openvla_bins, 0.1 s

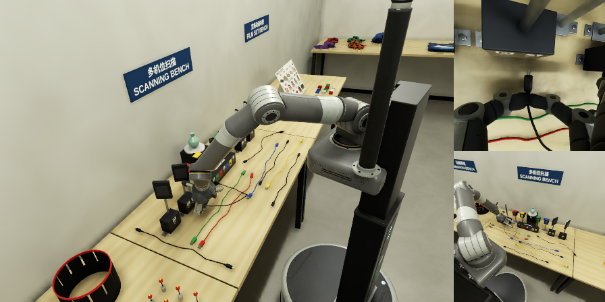R -103 255 1356, 1 62 79, 43 -71 56, 0, tips 0 -14 158, 30 112 167, 0 8 160, -30 112 167. Base. Camera 956, -8 -85 -52

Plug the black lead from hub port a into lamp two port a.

125 127 130 129 128 129 0 128 128 128 128 128 128 128 128 128 128 128 128 128 128 128
